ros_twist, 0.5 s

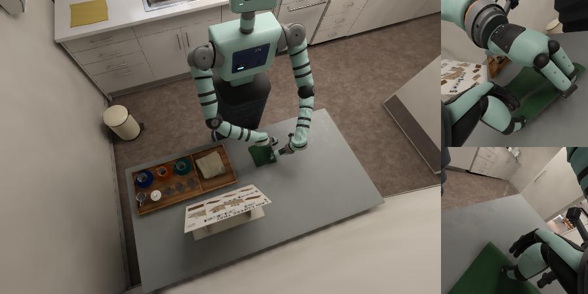R 367 77 874, 0 1 -100, 0 100 1, 26, tips 13 21 104, 18 59 105, 4 60 105. L 455 74 873, -1 -1 -100, 0 100 -1, 20, tips 13 -25 103, 17 -55 104, 3 -59 104. Base. Camera 772 -377 2066, -38 11 -92, 32 95 -2

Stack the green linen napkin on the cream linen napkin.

right_twist: {linear: {x: 0.003, y: 0.001, z: -0.028}, angular: {x: 0.00, y: 0.00, z: 0.00}}
right_gripper: {position: 0.030}
right_thumb: {thumb_x: 0.000, thumb_y: 0.000, thumb_z: 0.000}
right_index: {index_x: 0.000, index_y: 0.000, index_z: 0.000}
right_middle: {middle_x: 0.000, middle_y: 0.000, middle_z: 0.000}
left_twist: {linear: {x: 0.001, y: 0.002, z: -0.027}, angular: {x: 0.00, y: 0.00, z: 0.00}}
left_gripper: {position: 0.029}
left_thumb: {thumb_x: -0.001, thumb_y: 0.016, thumb_z: 0.004}
left_index: {index_x: 0.000, index_y: -0.011, index_z: 0.003}
left_middle: {middle_x: 0.001, middle_y: -0.004, middle_z: 0.002}
cmd_vel: {linear: {x: 0.000, y: 0.000}, angular: {z: 0.000}}
